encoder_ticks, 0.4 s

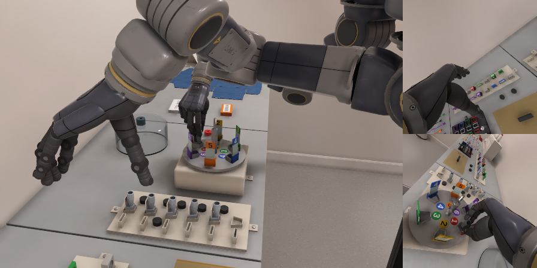R joints 55 48 -55 75 77 -95 -70, 484 -263 133, -3 3 -100, 21 98 3, 13, tips 15 32 124, 24 59 125, 6 59 125, -10 42 56, -22 42 51. L joints -22 91 67 101 -58 -102 -68, 497 343 359, 0 0 -100, -100 0 0, 96, tips 15 12 123, 21 -106 124, 4 -106 125, -13 -107 122, -28 -104 102. Torso joints 698. Base. Camera 302 710 612, 16 -88 -44, -98 -18 1
2673,2599,1419,2904,2930,966,1247,13,15,32,124,24,59,125,6,59,125,-10,42,56,-22,42,51,1800,3079,2809,3193,1390,887,1269,96,15,12,123,21,-106,124,4,-106,125,-13,-107,122,-28,-104,102,698,0,0,2048

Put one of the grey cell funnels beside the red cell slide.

2672,2609,1427,2917,2937,953,1264,22,15,29,124,24,66,125,6,66,125,-10,41,58,-22,41,52,1800,3079,2809,3193,1390,886,1268,96,15,12,123,21,-106,124,4,-106,125,-13,-107,122,-28,-104,102,698,0,0,2048
